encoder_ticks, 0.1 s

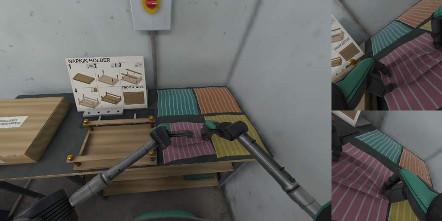R joints 1 36 -17 107 24 -57 28, 455 -229 15, -1 13 -99, 100 0 -1, 0, tips 17 40 123, 21 51 126, 5 47 124, -10 43 56, -22 42 51. L joints 25 13 -57 94 -4 -71 62, 449 -41 15, 2 -11 -99, -100 0 -2, 27, tips 15 -25 124, 23 -58 126, 7 -75 125, -10 -40 66, -21 -39 60. Torso joints 336. Base. Head -4 44. Camera 100 -5 593, 69 -5 -73, -7 -100 0
2057,2453,1858,3264,2322,1405,2367,0,17,40,123,21,51,126,5,47,124,-10,43,56,-22,42,51,2332,2192,1403,3120,2002,1240,2752,27,15,-25,124,23,-58,126,7,-75,125,-10,-40,66,-21,-39,60,336,0,0,2048,2003,2549

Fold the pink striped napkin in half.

2057,2453,1858,3260,2321,1407,2366,0,19,65,112,19,36,119,5,37,118,-10,43,56,-21,41,52,2331,2191,1403,3116,2006,1240,2752,9,15,-29,124,23,-53,126,6,-70,125,-10,-40,66,-21,-39,60,335,0,0,2048,2003,2549
